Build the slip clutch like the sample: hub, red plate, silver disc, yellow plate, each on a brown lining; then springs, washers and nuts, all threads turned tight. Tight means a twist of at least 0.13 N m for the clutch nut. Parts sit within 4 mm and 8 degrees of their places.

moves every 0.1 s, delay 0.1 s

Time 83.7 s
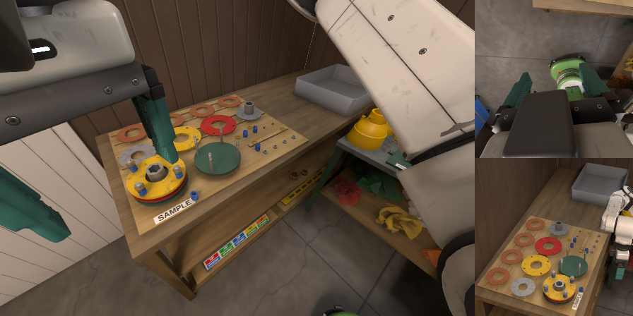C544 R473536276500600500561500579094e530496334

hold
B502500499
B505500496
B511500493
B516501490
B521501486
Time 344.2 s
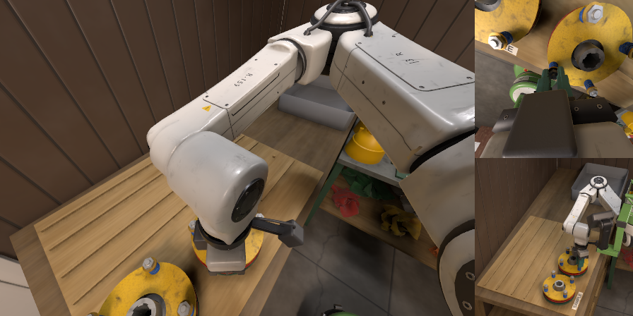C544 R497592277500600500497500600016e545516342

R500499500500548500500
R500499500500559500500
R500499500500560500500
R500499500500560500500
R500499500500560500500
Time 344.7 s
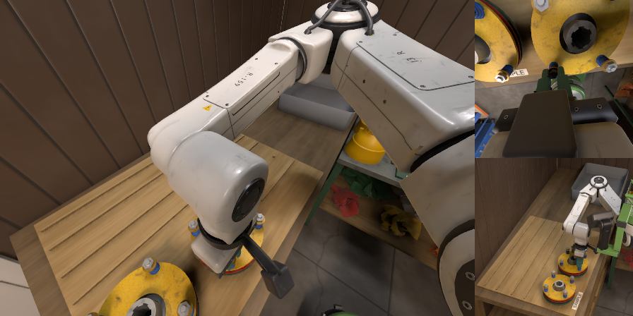C544 R497592277500600500575500566016e545515342

R500499500500560500500
R500499500500560500500e499502499
R500499500500560500500
R500499500500560499500
R500499500500560499500
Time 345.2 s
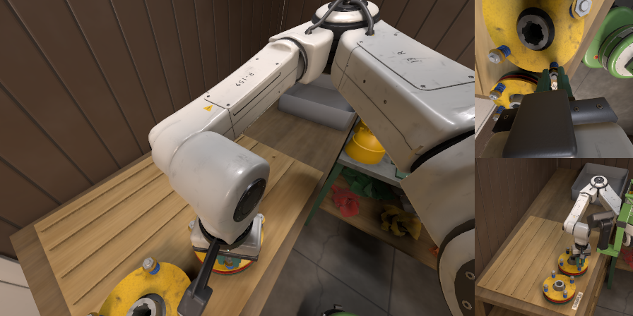C544 R497593277500600500589500454016e545516342

R500499500500560500500
R500499500500560500500
R500499500501560500500
R500499500501561500500
R499499500500561500500
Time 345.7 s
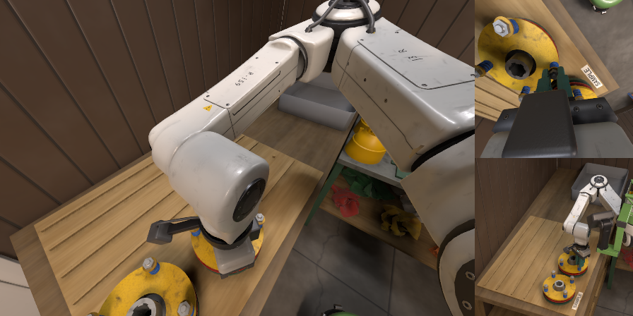C544 R497593277500600500512500401016e544514342

R499499500500560500500
R500499500500560500500
R500499500500560500500
R500499500500560500500
R500499500500560500500
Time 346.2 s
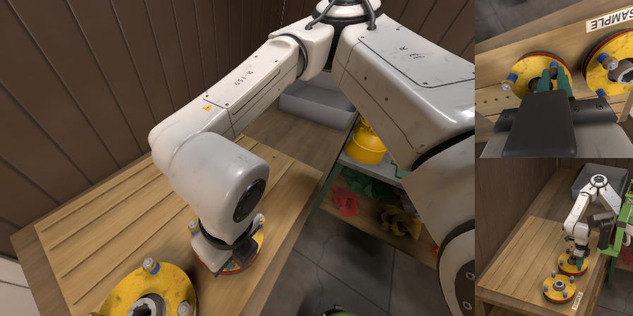C544 R497593277500600500417500444016e544513342

R500499500500560500500
R500499500500560499500
R500499500500556499510
R500499500500536500509
R500499500500514500500
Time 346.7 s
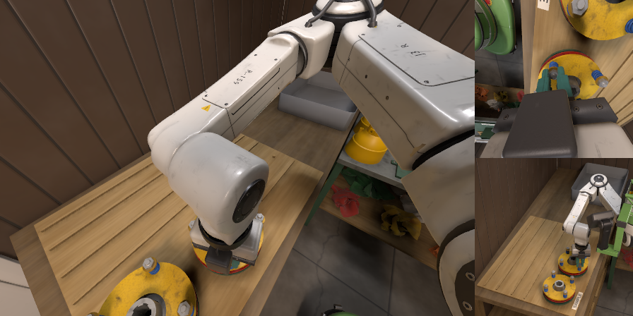C544 R497593277500600500409500542016e544512341

hold
R500500500
hold
hold
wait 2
R500500500500476500500
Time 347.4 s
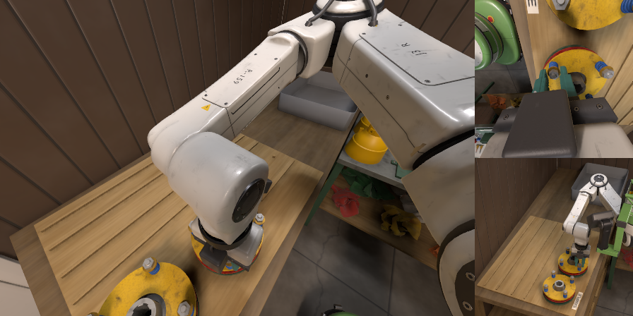C544 R497593277500600500410500544025e544512341

R500500500500452500500
R500499500500441500500
R500499500500440500500
R500500500500440500500
R500500500500440500500
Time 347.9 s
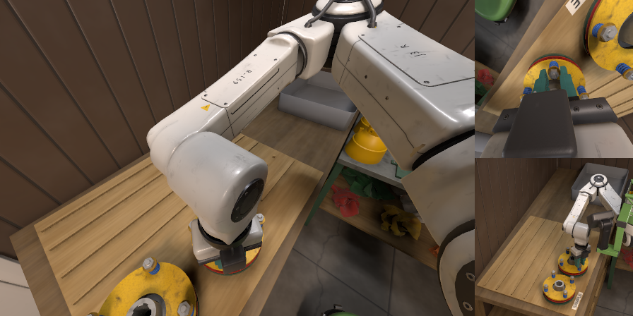C544 R497593277500600500412500452025e544513342

R500499500500440500500
R500499500500440501500
R500500500500440501500
R501500500500440500500
R500500500500440500500
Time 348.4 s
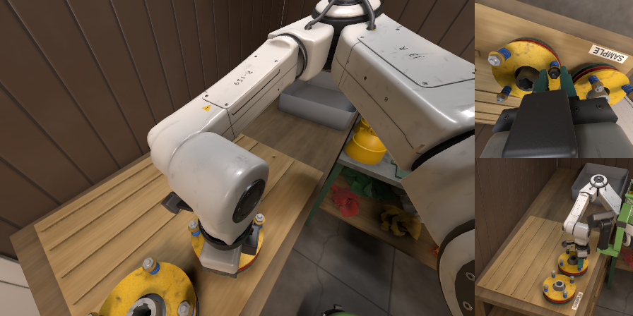C544 R497593277500600500502500400025e544514342

R500500500500440500500
R500499500500440500500
R500499499500440500500
R500500499500440500500
R500500500500439500500
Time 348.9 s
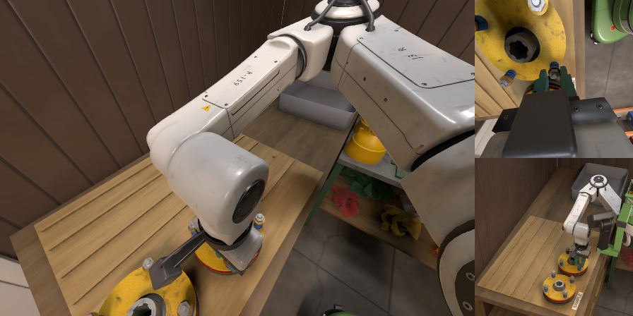C544 R497593277500600500594500465025e544514342

R500500500500439500500
R500500500499440500500e503505501
R500500500500440500500
R501499500500440500500
R501499500500440500500
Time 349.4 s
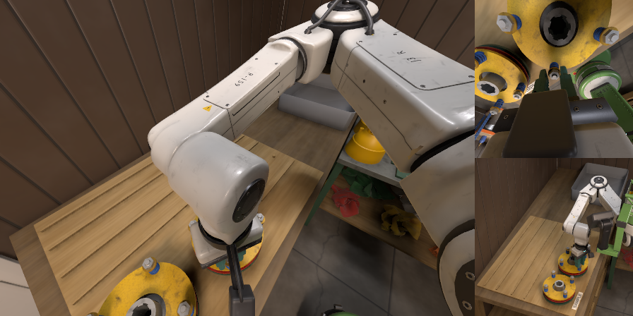C544 R497592277500600500574500567025e545515342

R500500500500440500500
R500500500500440500500
R500500500500444500475
R500500500500464500500
hold
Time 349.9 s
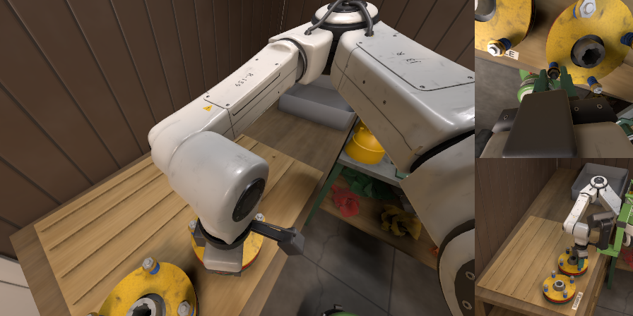C544 R497593277500600499499501600025e545516342

hold
hold
hold
hold
hold
R500499500500522500500
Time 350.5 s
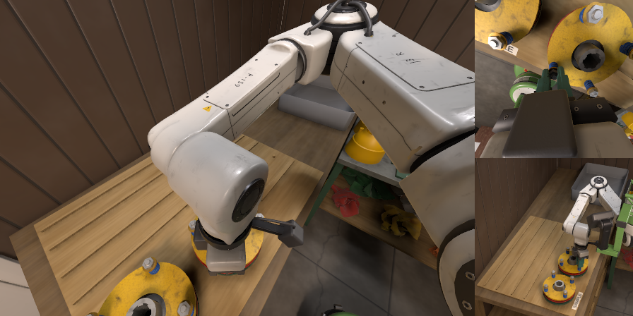C544 R497593277500600500497500600016e545516342

R500499500500545500500
R500499500500556500500
R500499500500556500500
R500499500500556499500
R500499500500556499500
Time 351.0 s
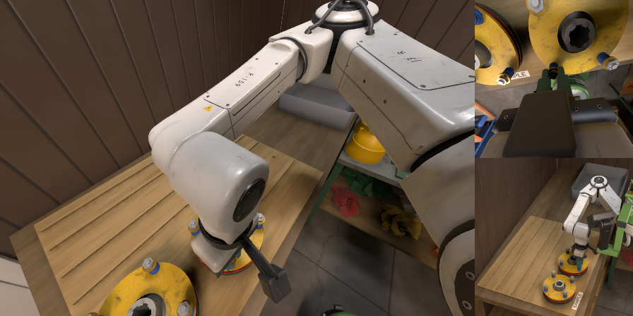C544 R497593277500600500584500554016e545515342

R500499500500557500500
R500499500501557500500e498502500
R500499499501556500500
R500499499500556500500
R500499499500557500500
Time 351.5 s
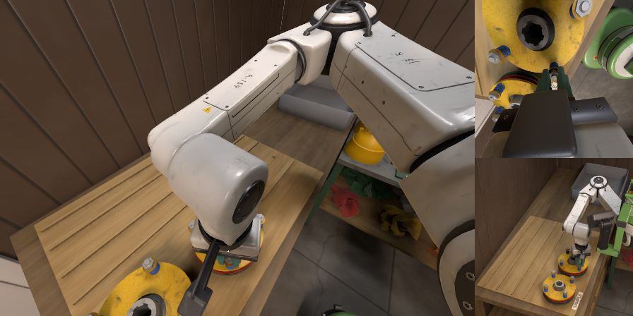C544 R497592276500600500594500467016e544515341

R500499500500557500500
R500499500500556500500
R500499500500556500500
R499499500500556500500
R499499500500557500500
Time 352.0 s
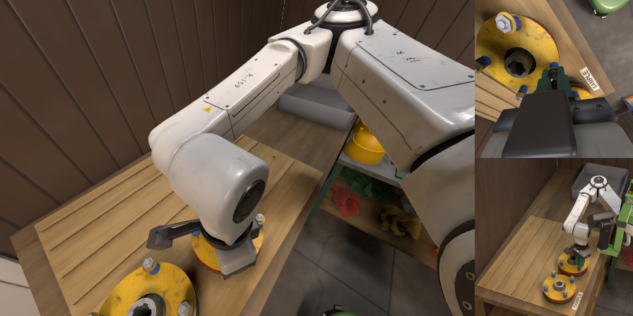C544 R497593277500600500510500400016e545515342

R499499500500557500500
R499499500500556500500
R499499500500556500500
R499499500500553500510
R499499500500534500509
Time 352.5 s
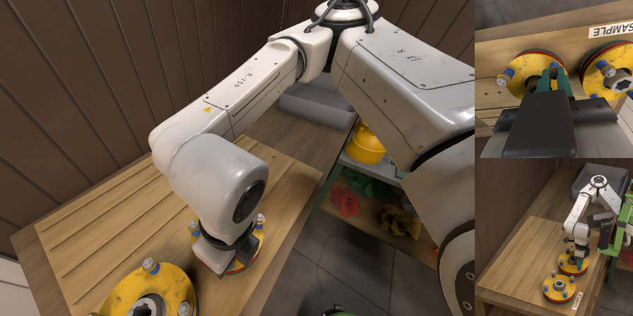C544 R497593277500600500423500436016e544515342

R500499500500513500500
hold
R500500500
hold
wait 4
R500500500500477500500
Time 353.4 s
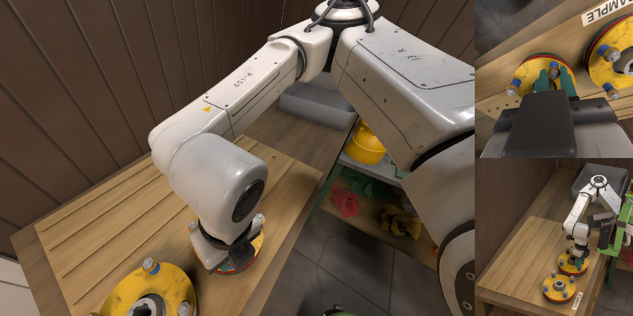C544 R497593277500600500420500439025e544515342

R500500500500454500500
R500499500500443500500
R500499500500442500500
R500500500500442500500
R500500500500443501500
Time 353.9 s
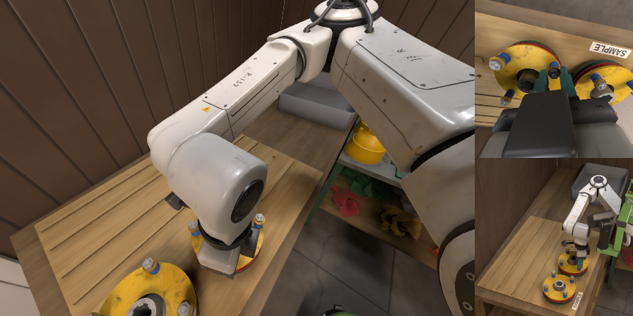C544 R497593277501600500493500400025e544515342

R500500500500443501500
R501499500500442500500
R501499499500442500500
R500500500500446500475
R500500500500466500500
